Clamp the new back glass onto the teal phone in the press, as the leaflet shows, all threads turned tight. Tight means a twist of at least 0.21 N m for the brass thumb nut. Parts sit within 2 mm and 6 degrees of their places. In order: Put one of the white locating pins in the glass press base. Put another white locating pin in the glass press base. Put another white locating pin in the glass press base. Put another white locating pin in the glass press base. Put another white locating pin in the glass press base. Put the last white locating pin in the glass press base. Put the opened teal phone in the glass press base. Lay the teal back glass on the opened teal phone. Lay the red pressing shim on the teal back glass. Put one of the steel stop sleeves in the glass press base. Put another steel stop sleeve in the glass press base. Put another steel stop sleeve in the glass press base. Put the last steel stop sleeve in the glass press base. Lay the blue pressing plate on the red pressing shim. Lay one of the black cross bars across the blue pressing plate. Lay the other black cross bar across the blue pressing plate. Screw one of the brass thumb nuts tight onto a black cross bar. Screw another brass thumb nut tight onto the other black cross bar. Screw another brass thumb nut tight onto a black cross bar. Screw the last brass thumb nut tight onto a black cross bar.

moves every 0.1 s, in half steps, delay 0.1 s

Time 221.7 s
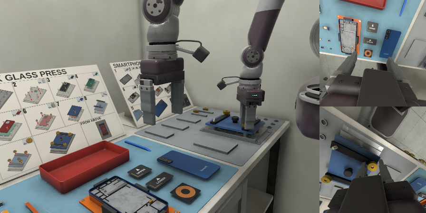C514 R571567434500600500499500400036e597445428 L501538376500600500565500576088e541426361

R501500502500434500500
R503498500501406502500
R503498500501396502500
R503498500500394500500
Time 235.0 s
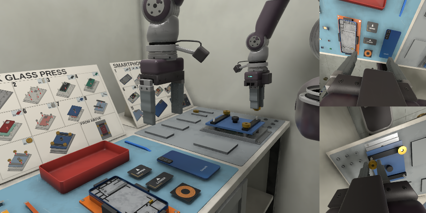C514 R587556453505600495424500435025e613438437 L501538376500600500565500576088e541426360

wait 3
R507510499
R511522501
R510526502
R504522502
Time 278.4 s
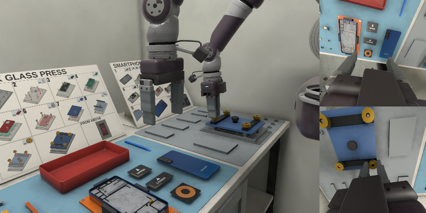C514 R548563454509599494442500419025e586454440 L500538376500600500565500576088e541426361

hold
hold
hold
R504498499500498500511
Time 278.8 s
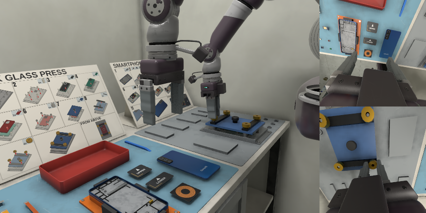C514 R548564454508599494442500419025e586454440 L501538376500600500565500576088e541425361

hold
hold
hold
R500502500501500504500
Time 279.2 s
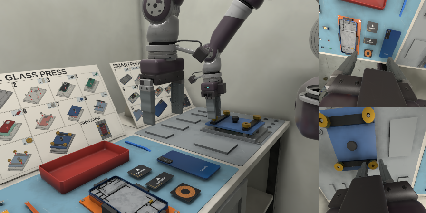C514 R548564453509599494442500418036e586454440 L501538376500600500565500576088e541425361

R500504500504500507500
R503506500508500509500
R503506500509500511500
R502506499506500511500
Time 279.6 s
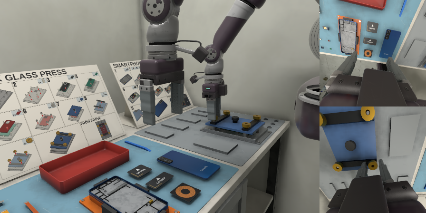C514 R548565454503600498442500418036e587454439 L500538376500600500565500576088e541426361

hold
hold
hold
hold
R503498500500500500480
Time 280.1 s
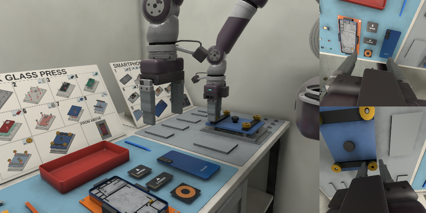C514 R548566454500600500442500418036e588453438 L500538376500600500565500576088e541426361

hold
hold
hold
R502498499500508500500e506506498 Le498498501
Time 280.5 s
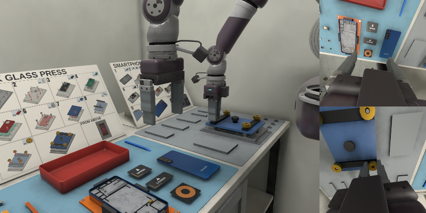C514 R548566454500600500442500418025e588453438 L501538376500600500565500576088e541426361

R502498499500548500500
R503498500500588500500
R503498500500606500500
R502498499500610500500
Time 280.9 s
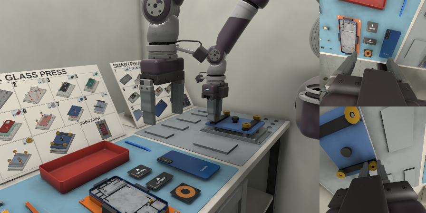C514 R548566454500600500418500442025e589454438 L501538376500600500565500576088e541425361

R502498499498612501500
R502498499498612501500
R502498499498612501500
R502498499498612501500
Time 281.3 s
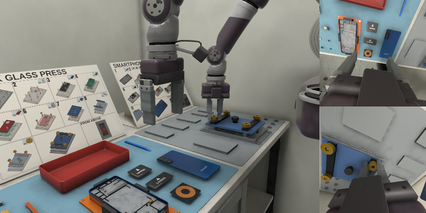C514 R548566454500600501402500521025e589454438 L501538376500600500565500576088e541425361

R502498499498610501500
R502498499497610503500
R502498499497612503500
R502498499498612501500
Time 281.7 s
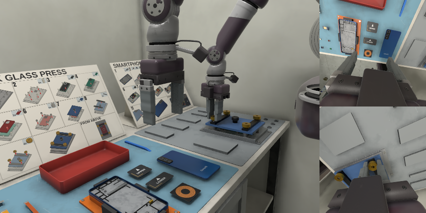C514 R548566454500600500449500586025e588454438 L501538376500600500565500576088e541425361

R502498499498610501500
R502500499498610501500
R502500499498612501500
R502500499498612501500
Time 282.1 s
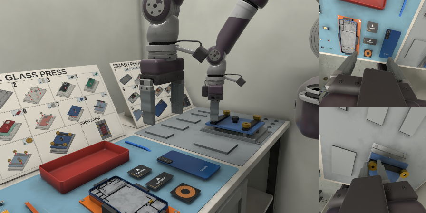C514 R548566454500600500530499596025e588453438 L501538376500600500565500576088e541425361

R502498499498610501500
R502498499497610503500
R502498499497612503500
R502498499498612501500
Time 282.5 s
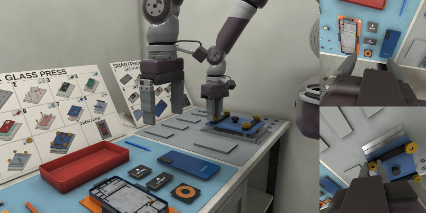C514 R548566454501600500590499543025e588453438 L500538376500600500565500576088e541425361

R502498499500612503500
R502498499500610503500
R502500499498610501500
R502500499500610503500
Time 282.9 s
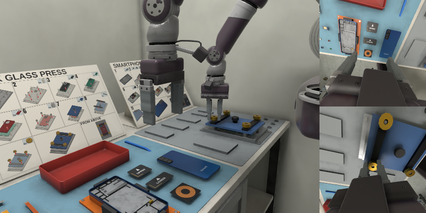C514 R548566454501600500592499462025e588453438 L501538376500600500565500576088e541425361

R502500499500612503500
R502500499498612504500
R502500499500610503500
R502500499498602501500e504506499 Le498502501
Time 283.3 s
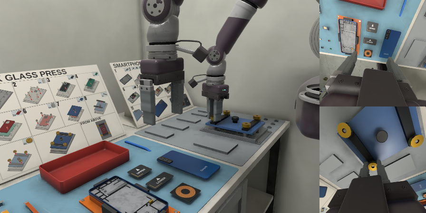C514 R548566454500600500534500406025e588453438 L501538376500600500565500576088e541425361

R502498499498566501500
hold
hold
hold
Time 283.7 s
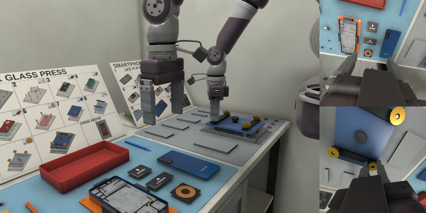C514 R548566454500600500485500401025e589454438 L501538376500600500565500576088e541425361

R502498499500500500511
hold
hold
R503500500
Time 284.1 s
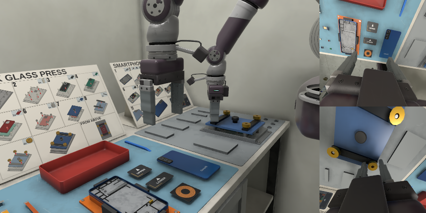C514 R548566454500600500485500401036e588454438 L501538376500600500565500576088e541425361

R503500500498478501500
R503498500500436500500
R503498500501406502500
R503498500501396502500
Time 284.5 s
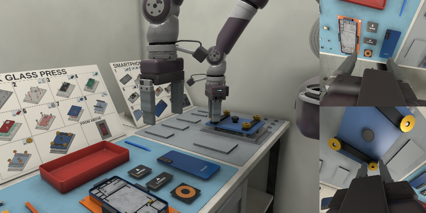C514 R548566454500600500516500401036e589454438 L501538376500600500565500576088e541425361

R503498500502394499500
R503498500502394499500
R502500499500394500500
R502498499500394500500
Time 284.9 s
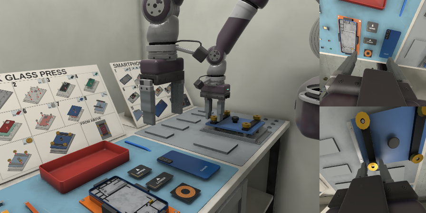C514 R548566454500600500581500442036e588454438 L500538376500600500565500576088e541425361

R503498500500396500500
R503498500501396502500
R503498500503394500500
R503498500502396499500
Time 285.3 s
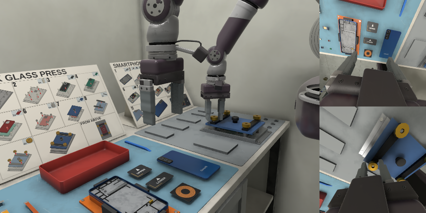C514 R548566454499600500599501517036e589454438 L501538376500600500565500576088e541425361

R502500499502396499500
R502498499500396500500
R503498500500394500500
R503498500501394502500
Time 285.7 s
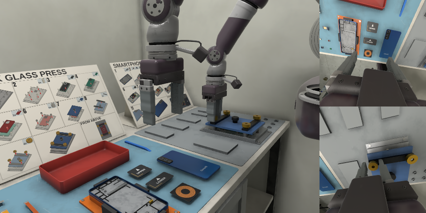C514 R548566454500600500558500581036e588454438 L500538376500600500565500576088e541425361

R503498500503396500500
R503498500502396499500
R502498499502394499500
R502498499501394502500
